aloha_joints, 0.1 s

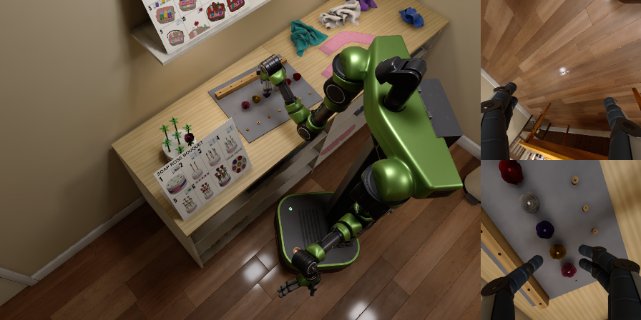R joints 49 6 128 -20 -99 -157, 319 -552 962, -1 1 -100, -14 99 1, 54, tips 0 -36 145, 12 35 146, -12 35 146. L joints 33 -23 126 -28 -108 -33, 281 427 804, 33 34 -88, -94 6 -33, 126, tips 0 75 145, 12 -74 147, -12 -74 147. Torso joints 605. Base. Camera 546 596 2367, -4 -46 -88, -100 8 1
[0.577, -0.403, 2.191, -0.487, -1.893, -0.584, 1.00, 0.000, 0.075, 0.145, 0.012, -0.074, 0.147, -0.012, -0.074, 0.147, 0.855, 0.103, 2.230, -0.358, -1.725, -2.734, 0.42, 0.000, -0.036, 0.145, 0.012, 0.035, 0.146, -0.012, 0.035, 0.146, 0.605, 0.000, 0.000, 0.000]

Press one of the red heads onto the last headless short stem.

[0.576, -0.403, 2.191, -0.487, -1.893, -0.584, 1.00, 0.000, 0.075, 0.145, 0.012, -0.074, 0.147, -0.012, -0.074, 0.147, 1.026, 0.088, 2.203, -0.308, -1.659, -2.790, 0.42, 0.000, -0.035, 0.145, 0.012, 0.035, 0.146, -0.012, 0.035, 0.146, 0.605, 0.000, 0.000, 0.000]
